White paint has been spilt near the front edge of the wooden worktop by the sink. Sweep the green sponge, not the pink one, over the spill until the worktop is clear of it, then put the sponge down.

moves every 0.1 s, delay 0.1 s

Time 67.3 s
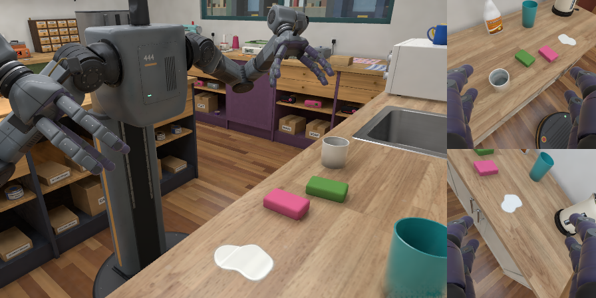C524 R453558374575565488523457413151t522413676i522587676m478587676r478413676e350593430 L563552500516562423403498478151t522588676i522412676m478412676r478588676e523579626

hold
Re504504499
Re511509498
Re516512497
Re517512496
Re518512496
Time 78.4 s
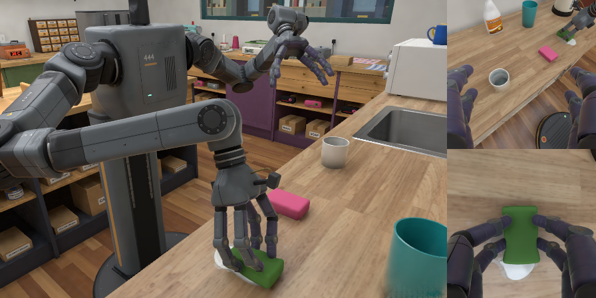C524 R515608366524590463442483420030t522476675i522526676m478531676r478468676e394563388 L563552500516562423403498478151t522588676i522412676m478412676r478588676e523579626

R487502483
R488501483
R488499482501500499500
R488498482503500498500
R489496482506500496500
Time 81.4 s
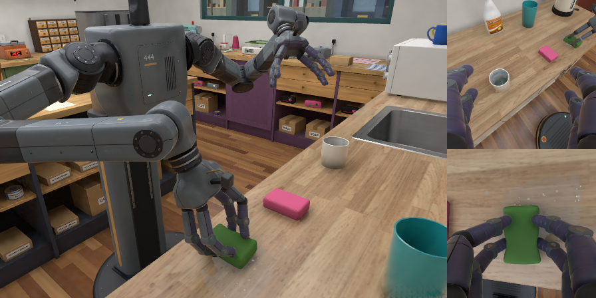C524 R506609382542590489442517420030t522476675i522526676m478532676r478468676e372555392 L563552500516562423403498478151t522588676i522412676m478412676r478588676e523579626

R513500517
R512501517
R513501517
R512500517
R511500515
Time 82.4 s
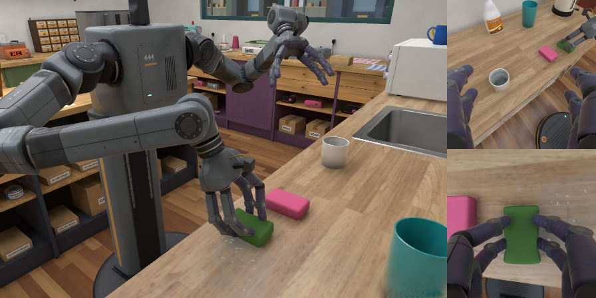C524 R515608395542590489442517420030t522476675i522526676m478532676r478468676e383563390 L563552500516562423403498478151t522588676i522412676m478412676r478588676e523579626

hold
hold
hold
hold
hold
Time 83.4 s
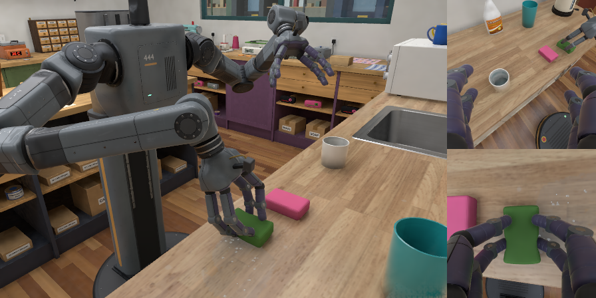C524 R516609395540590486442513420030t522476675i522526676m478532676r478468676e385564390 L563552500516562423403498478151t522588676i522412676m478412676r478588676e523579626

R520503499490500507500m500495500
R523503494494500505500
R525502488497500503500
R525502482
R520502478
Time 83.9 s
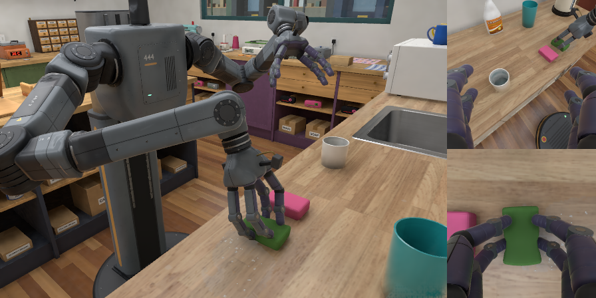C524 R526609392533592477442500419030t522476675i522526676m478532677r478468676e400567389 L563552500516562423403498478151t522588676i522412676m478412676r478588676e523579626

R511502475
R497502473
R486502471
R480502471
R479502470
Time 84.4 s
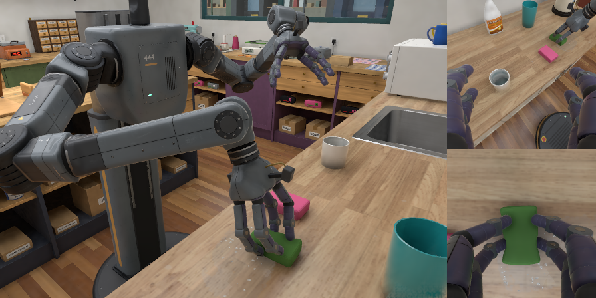C524 R526609377533591477442500419030t522476675i522525676m478531677r478468676e399566389 L563552500516562423403498478151t522588676i522412676m478412676r478588676e523579626

R479502471
R480502471
R480502471 L500500500
R479502471
R479503471
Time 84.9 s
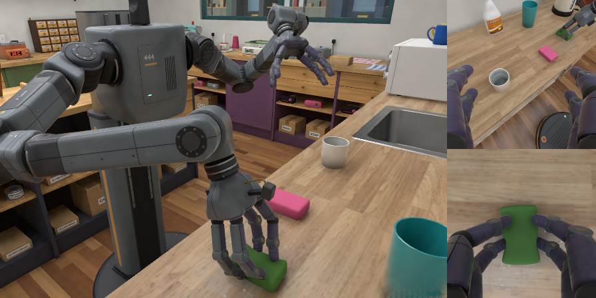C524 R516609364533591477442500419030t522476675i522525676m478531677r478468676e390563389 L563552501516562423403498478151t522588676i522412676m478412676r478588676e523579626

R479502471
R479502472
R478502474
R475502483
R474502495
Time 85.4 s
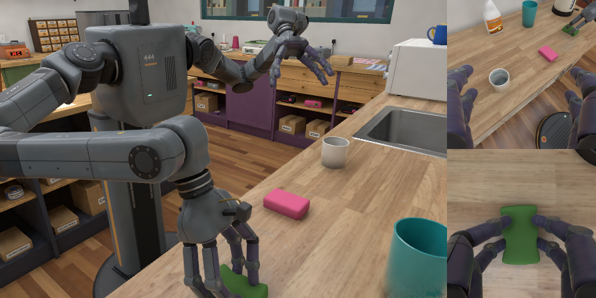C524 R504609350533591476442500419030t522476675i522525676m478531677r478468676e379557390 L563552500516562423403498478151t522588676i522412676m478412676r478588676e523580626

R475502506
R476502513
R476503516
R478502517
R486502521
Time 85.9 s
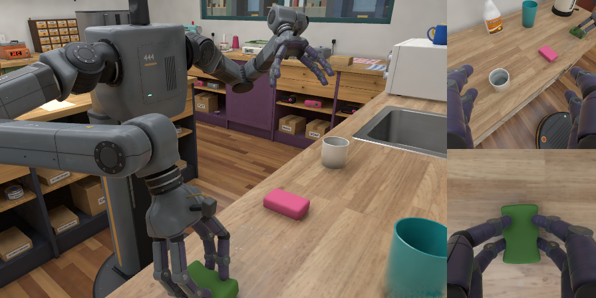C524 R491609356534591476442500419030t522476675i522526676m478532677r478468676e365548394 L563552500516562423402498478151t522588676i522412676m478412676r478588676e523580626

R495502525
R506502527
R515502527
R520502527
R521502527
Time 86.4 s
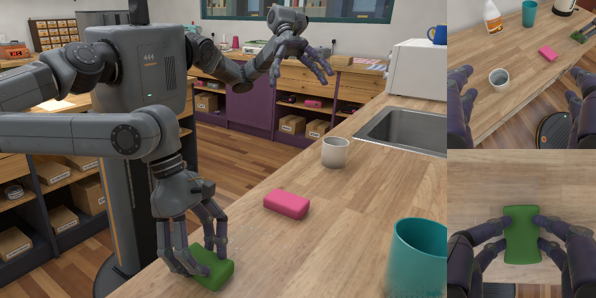C524 R495609370533591476441500419031t522476675i522526676m478532677r478468676e367550393 L563552500516562423403498478151t522588676i522412676m478412676r478588676e523580626

R520502528
R520502528
R521502528
R521502528
R520502527
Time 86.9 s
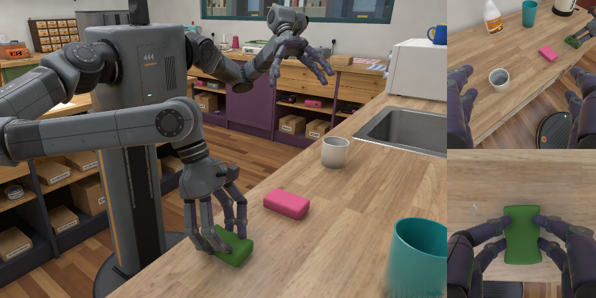C524 R504609383533591476441500419031t522477675i522526676m478532677r478468676e376557391 L563552500516562423403498478151t522588676i522412676m478412676r478588676e523579626

R519502526
R517502522
R513501518
R510502514
R509502512
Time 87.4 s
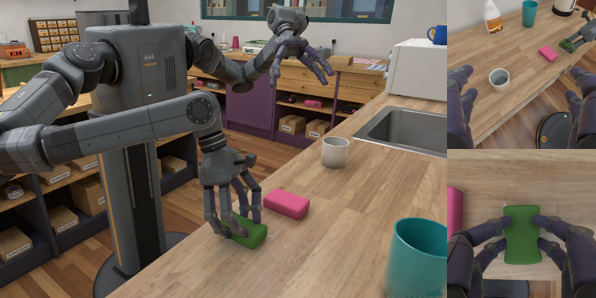C524 R513609395533591476442500419031t522477675i522526676m478532677r478469676e389565390 L563552500516562423403498478151t522588676i522412676m478412676r478588676e523579626

R508502511
R508502511
R508502510
R507501509
R504496505
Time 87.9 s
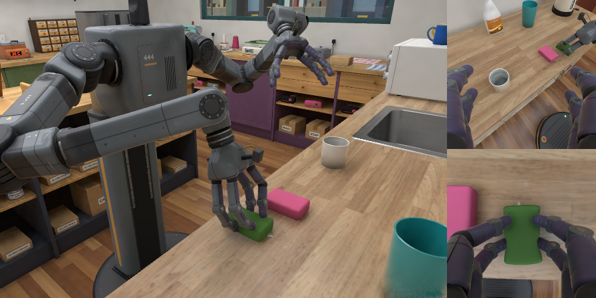C524 R517609401533591476442500419031t522477675i522526676m478532677r478468676e394567390 L563552500516562423403498478151t522588676i522412676m478412676r478588676e523579626

R502490502
R501481500
R500474500
R500474500
R500479500
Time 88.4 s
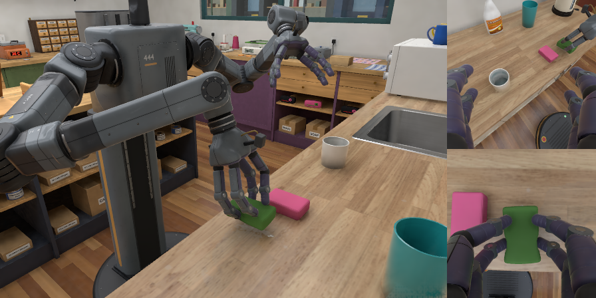C524 R517599401533591476442500419030t522476675i522526676m478532677r478468676e396565389 L563552500516562423403498478151t522588676i522412676m478412676r478588676e523579626

R500488499
hold
hold
R500500500
hold
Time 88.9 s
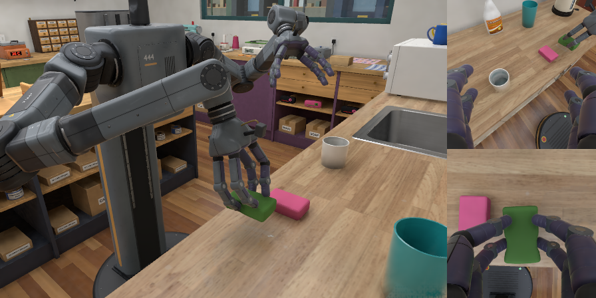C524 R517596401533591476442500419030t522476675i522526676m478532677r478468676e397564388 L563552500516562423403498478151t522588676i522412676m478412676r478588676e523579626

R502503499
R505509495
R508515491
R511522488
R512525488
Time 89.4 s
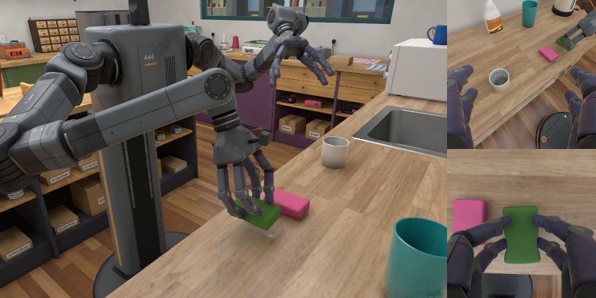C524 R521603398533592476442500419030t522476675i522526676m478532677r478468676e399566389 L563552500516562423403498478151t522588676i522412676m478412676r478588676e523580626

R510522491
R508516493
R508508494
R509504493
R511503491
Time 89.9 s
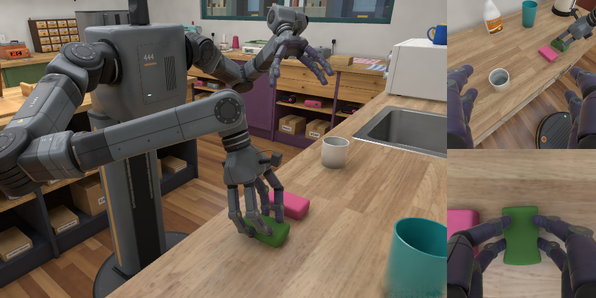C524 R525609394533591476442500419030t522477675i522526676m478532677r478468676e401568389 L563552501516562423403498478151t522588676i522412676m478412676r478588676e523579626

R512503491
R511503491
R510500492
R508495493
R509488494
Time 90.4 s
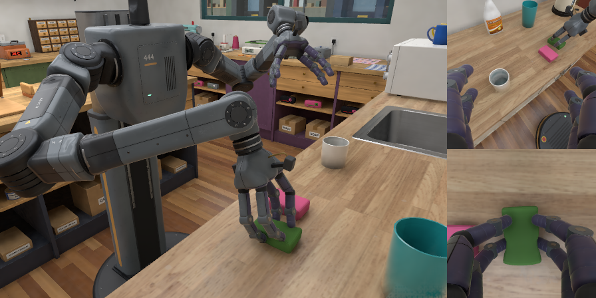C524 R531608389533591476442500419030t522477675i522526676m478532677r478468676e406569390 L563552500516562423403498478151t522588676i522412676m478412676r478588676e523580626

R512478493
R513473492
R512476493
R510483494
R506492497
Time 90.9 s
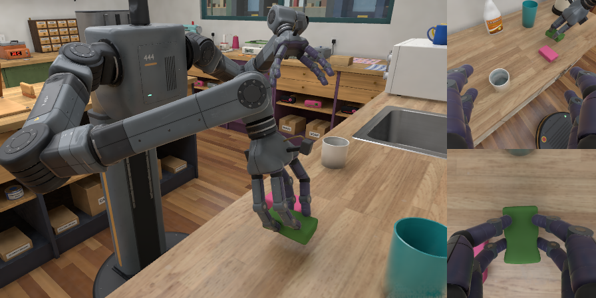C524 R538597386533592477442500419030t522476675i522526676m478532677r478468676e414566389 L563552500516562423403498478151t522588676i522412676m478412676r478588676e523579626

R501498499
hold
hold
hold
R509500502
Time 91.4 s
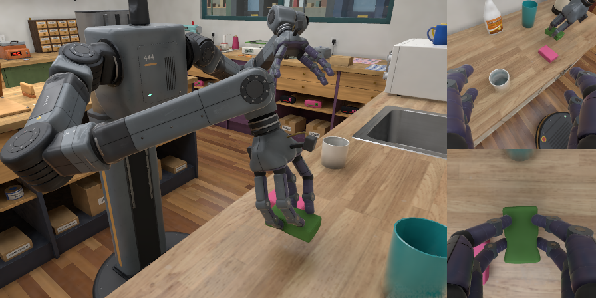C524 R538597385533591476442500419030t522476675i522526676m478532677r478468676e415565389 L563552500516562423403498478151t522588676i522412676m478412676r478588676e523580626

R518500506
R529500510
R537501512
R539506513
R534512512e531506512
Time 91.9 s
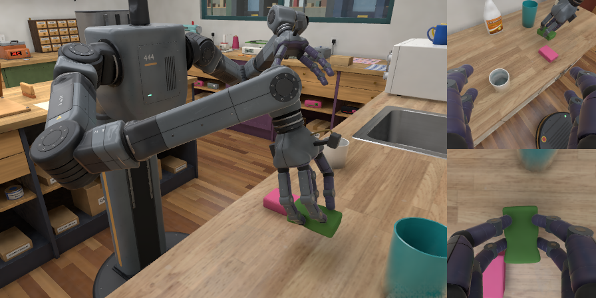C524 R554598391532592477442500419030t522476675i522526676m478532677r478468676e431566393 L563552500516562423403498478151t522588676i522412676m478412676r478588676e523579626

R525519509
R516523505
R507521502
R503515501
R501508501
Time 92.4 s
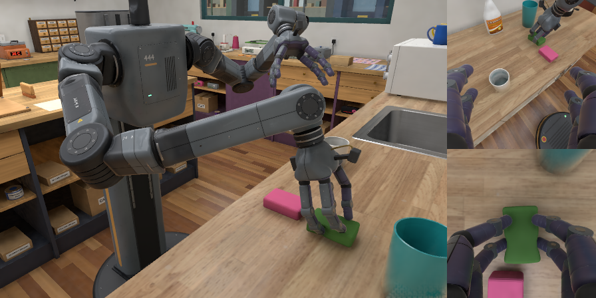C524 R562608393533592476441500419030t522476675i522526676m478532677r478468676e437569397 L563552500516562423403498478151t522588676i522412676m478412676r478588676e523580626

R500503501
hold
hold
Rt500499501i500499500m500495499r500504500
Rt500489502i500510501m500505500r500495501
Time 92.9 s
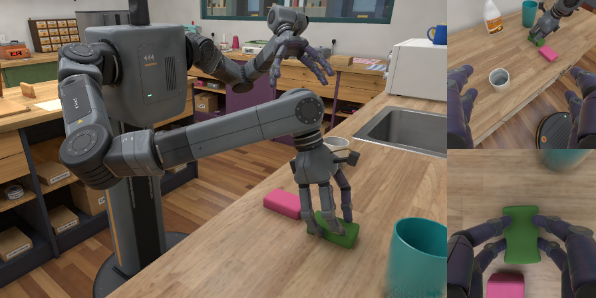C524 R562609394533591476442500419030t522476676i522526676m478532677r478468676e437570397 L563552500516562423403498478151t522588676i522412676m478412676r478588676e523580626

Rt500469503i500529502m500523501r500476502
Rt500460501i500540500m500534499r500466499
Rt500463498i500535499m500532498r500468498
Rt500481497m500519497r500482497
Rt500494498i500508498
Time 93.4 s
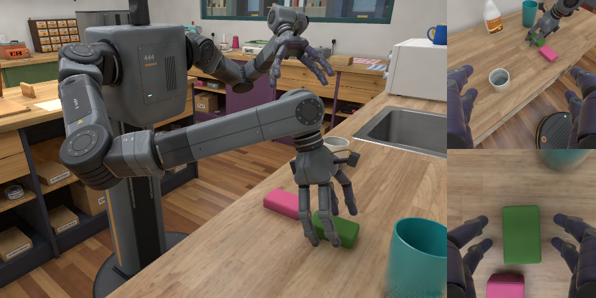C524 R562609394533591476442500419118t522431676i522568677m478568676r478432676e437570397 L563552500516562423403498478151t522588676i522412676m478412676r478588676e523580626

Ri500502499m500501500
hold
hold
hold
hold
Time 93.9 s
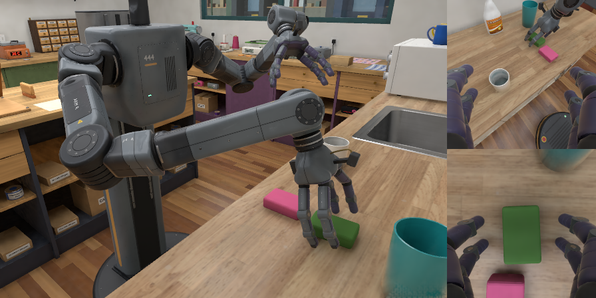C524 R562609394533591476442500419119t522431676i522569676m478569676r478430676e437570397 L563552500516562423403498478151t522588676i522412676m478412676r478588676e523580626

hold
hold
R500499500
R500495500
R500489500
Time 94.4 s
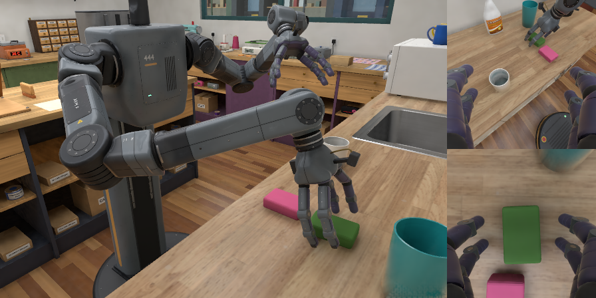C524 R562608394533591476442500419119t522431676i522569676m478569676r478430676e437570397 L563552500516562423403498478151t522588676i522412676m478412676r478588676e523580626

R500480500
R499473500
R496468502
R492468506
R484470513
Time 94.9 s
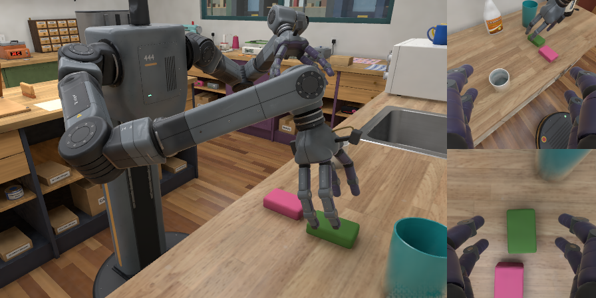C524 R561593395533591476442500419119t522431676i522569676m478569676r478430676e438564395 L563552500516562423403498478151t522588676i522412676m478412676r478588676e523580626

R475476520
R470481524e485502495
R468486526
R470490524
R475492520
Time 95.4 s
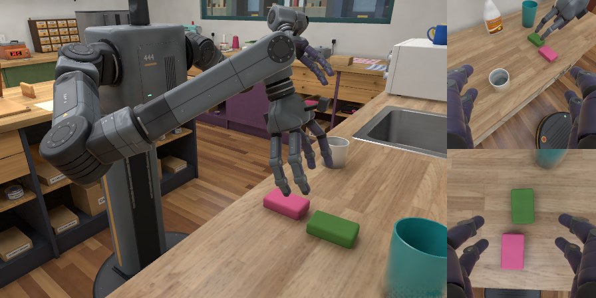C524 R545583407534591476442500419119t522431676i522569676m478569676r478430676e430564392 L563552500516562423402498478151t522588676i522412676m478412676r478588676e523580626

R481493515
R486495511
R493498506
R498500502
hold
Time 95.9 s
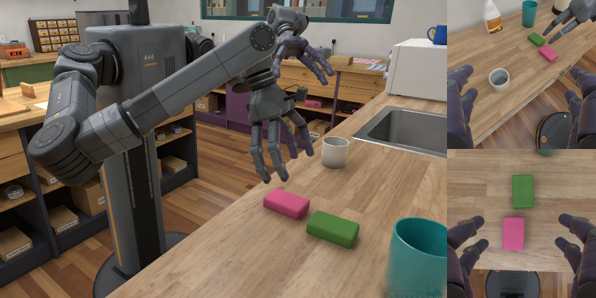C524 R539581412533591476442500419119t522431676i522569676m478569676r478430676e427563391 L563552500516562423403498478151t522588676i522412676m478412676r478588676e523580626

hold
hold
hold
hold
hold
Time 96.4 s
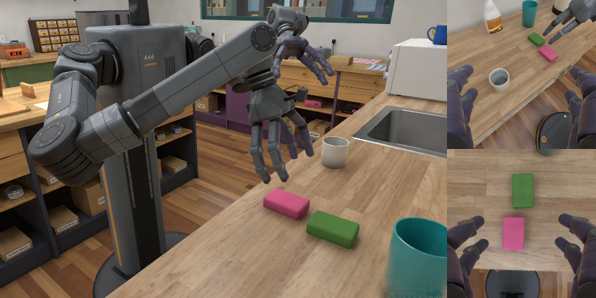C524 R539581412533591476442500419119t522431676i522569676m478569676r478430676e427563391 L563552500516562423403498478151t522588676i522412676m478412676r478588676e523580626

hold
hold
hold
hold
hold
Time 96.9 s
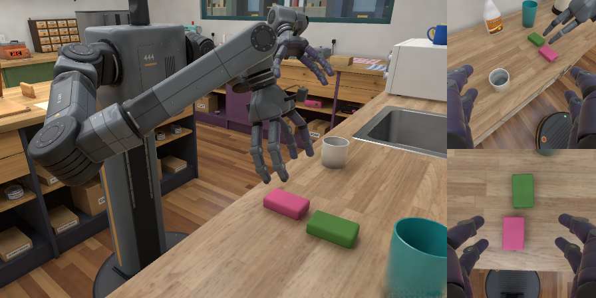C524 R539581412533591476442500419119t522431676i522569676m478569676r478430676e427563391 L563552500516562423403498478151t522588676i522412676m478412676r478588676e523580626

hold
hold
hold
hold
hold
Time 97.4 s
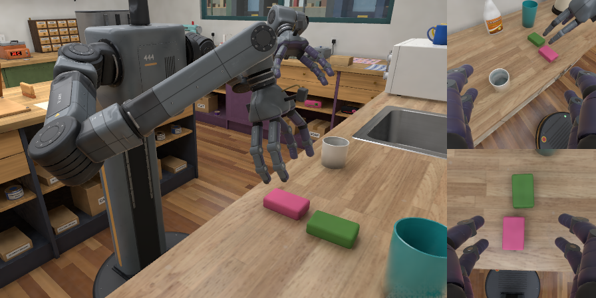C524 R539581412533591476442500419119t522431676i522569676m478569676r478430676e427563391 L563552500516562423403498478151t522588676i522412676m478412676r478588676e523580626

done
